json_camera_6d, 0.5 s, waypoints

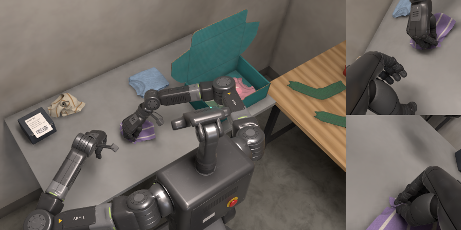R -176 105 1844, -4 60 80, -86 39 -34, 0, tips 13 40 123, 21 48 125, 3 49 125, -13 47 122, -28 49 109. L -288 140 1660, -3 60 80, -12 79 -60, 49, tips 15 -16 124, 21 -80 125, 4 -80 125, -13 -81 121, -28 -82 109. Base. Camera 1560, 3 -60 -80
{"right": {"position": [-0.176, 0.105, 1.844], "rotation": [0.516, 0.695, -0.501, -0.856, 0.390, -0.340], "gripper": 0.000, "thumb": [0.013, 0.040, 0.123], "index": [0.021, 0.048, 0.125], "middle": [0.003, 0.049, 0.125], "ring": [-0.013, 0.047, 0.122], "little": [-0.028, 0.049, 0.109]}, "left": {"position": [-0.288, 0.140, 1.660], "rotation": [0.993, 0.110, -0.046, -0.115, 0.795, -0.596], "gripper": 0.049, "thumb": [0.015, -0.016, 0.124], "index": [0.021, -0.080, 0.125], "middle": [0.004, -0.080, 0.125], "ring": [-0.013, -0.081, 0.121], "little": [-0.028, -0.082, 0.109]}, "base": [0.000, 0.000, 0.000]}

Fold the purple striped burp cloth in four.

{"right": {"position": [-0.160, 0.080, 1.818], "rotation": [0.511, 0.699, -0.500, -0.857, 0.372, -0.356], "gripper": 0.000, "thumb": [0.021, 0.082, 0.097], "index": [0.018, 0.023, 0.111], "middle": [0.005, 0.037, 0.118], "ring": [-0.013, 0.048, 0.122], "little": [-0.028, 0.050, 0.109]}, "left": {"position": [-0.280, 0.137, 1.666], "rotation": [0.993, 0.110, -0.046, -0.116, 0.795, -0.596], "gripper": 0.050, "thumb": [0.015, -0.014, 0.124], "index": [0.021, -0.079, 0.125], "middle": [0.004, -0.079, 0.125], "ring": [-0.013, -0.080, 0.121], "little": [-0.028, -0.082, 0.109]}, "base": [0.000, 0.000, 0.000]}
